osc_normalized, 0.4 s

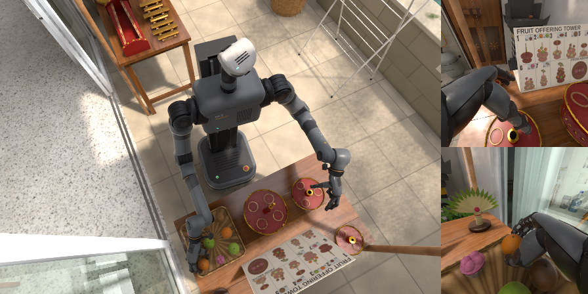R 677 -324 38, 54 26 -80, 63 -76 17, 47, tips 17 16 123, 27 80 125, 6 80 124, -13 40 64. L 553 304 168, 13 -56 -82, -97 -24 0, 96, tips 17 13 122, 29 -106 123, 6 -107 125, -13 -41 67. Base. Camera 616 -182 1335, -36 8 -93, 29 96 -3

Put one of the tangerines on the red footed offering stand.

[-0.006, 0.017, 0.079, 0.000, 0.000, 0.014, 0.35, 0.003, 0.021, -0.002, -0.001, -0.021, -0.007, 0.000, -0.018, -0.001, 0.000, -0.002, -0.024, 0.000, 0.000, 0.000, 0.000, 0.000, 0.000, -1.00, 0.000, 0.000, 0.000, 0.000, 0.000, 0.000, 0.000, 0.000, 0.000, 0.000, 0.000, 0.000, 0.000, 0.000, 0.000]
